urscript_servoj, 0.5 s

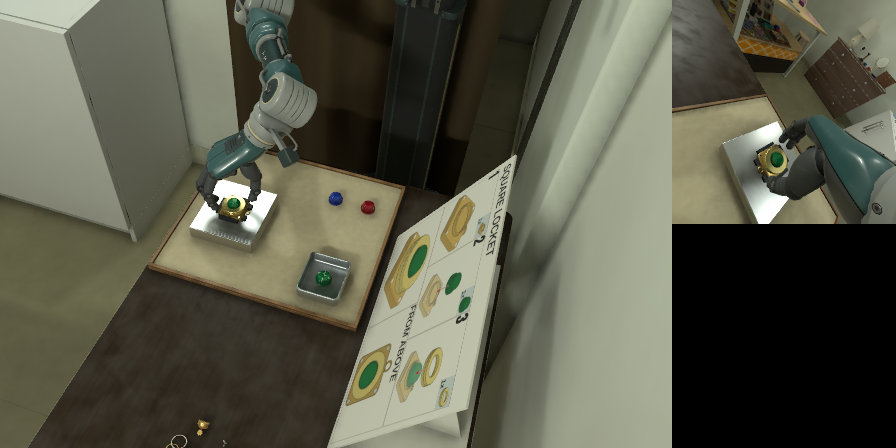R joints 24 16 -41 89 -10 -96 85, 543 -127 66, 0 -1 -100, 64 -77 0, 52, tips 16 14 125, 24 82 126, 5 80 125, -10 42 58, -22 41 52. Torso joints 773. Base. Camera 1158 337 901, -59 -25 -77, -44 90 4
servoj([0.4235, 0.2839, -0.7167, 1.5541, -0.1722, -1.6733, 1.4822])
rq_move(117)
set_thumb([0.016, 0.014, 0.125])
set_index([0.024, 0.082, 0.126])
set_middle([0.005, 0.080, 0.125])
set_ring([-0.010, 0.042, 0.058])
set_little([-0.022, 0.041, 0.052])
set_torso([0.773])
set_base([0.000, 0.000, 0.0000])

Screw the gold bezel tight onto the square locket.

servoj([0.3920, 0.4457, -0.7330, 1.8632, -0.0415, -1.6878, 1.2830])
rq_move(60)
set_thumb([0.015, 0.002, 0.125])
set_index([0.024, 0.091, 0.126])
set_middle([0.006, 0.091, 0.125])
set_ring([-0.010, 0.041, 0.064])
set_little([-0.022, 0.039, 0.058])
set_base([0.000, 0.000, -0.0002])
